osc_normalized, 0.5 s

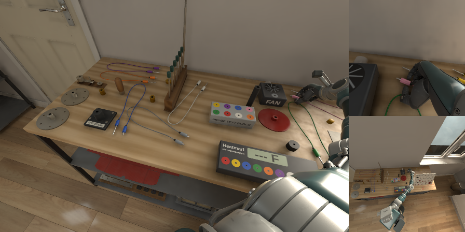R 311 -836 -4, 37 16 -91, 41 -91 0, 10, tips 17 29 106, 17 65 108, 6 43 74, -10 40 66, -22 39 60. Base. Camera 118 -46 529, 57 -33 -76, -51 -86 0

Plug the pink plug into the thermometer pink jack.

[0.002, -0.013, -0.023, 0.000, 0.000, 0.000, 0.79, 0.000, 0.000, 0.000, 0.000, 0.000, 0.000, 0.000, 0.000, 0.000, 0.000, 0.000, 0.000, 0.000, 0.000, 0.000, 0.000, 0.000, 0.000]
